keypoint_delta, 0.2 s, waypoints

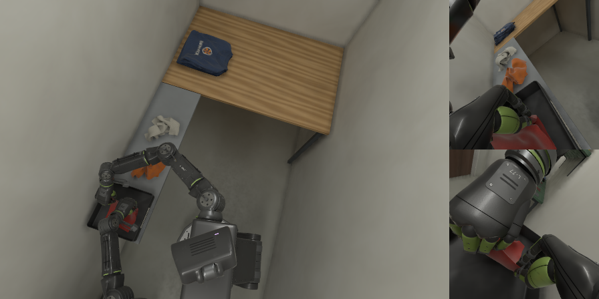R -488 1315 200, 0 100 0, -37 0 -93, 0, tips 19 35 125, 22 50 126, 2 48 125, -13 47 122, -28 49 110. L -377 1318 158, -1 100 -1, -26 -1 -96, 0, tips 15 -40 126, 21 -54 127, 2 -49 126, -13 -47 122, -28 -49 109. Base. Camera 1412, 7 93 35, 100 -7 0

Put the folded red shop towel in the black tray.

R503511508500501500500501500t500539481i496478490m503490494r500500500l500500500 L502511507500501501500501501t504460480i498524489m503512494r500500500l500499500 B500500500
